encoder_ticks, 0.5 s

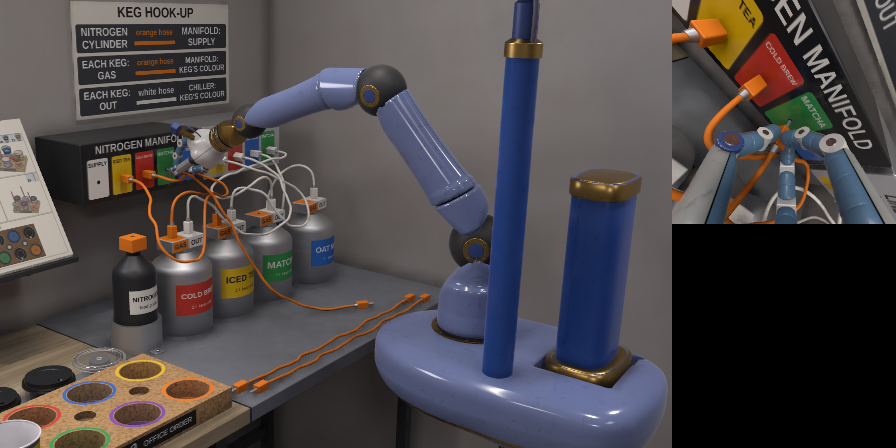R joints -19 31 -17 82 5 9 71, 784 73 340, 86 1 -50, 22 -91 35, 6, tips 0 -13 146, 3 3 141, -11 11 146. Torso joints 581. Base. Camera -568 1346 702, 56 -79 -26, -81 -58 2
1828,2397,1858,2984,2102,2147,2853,6,0,-13,146,3,3,141,-11,11,146,581,0,0,2048

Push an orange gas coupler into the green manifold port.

1832,2411,1857,2961,2105,2157,2854,0,0,-1,141,0,0,139,2,-1,138,581,0,0,2048
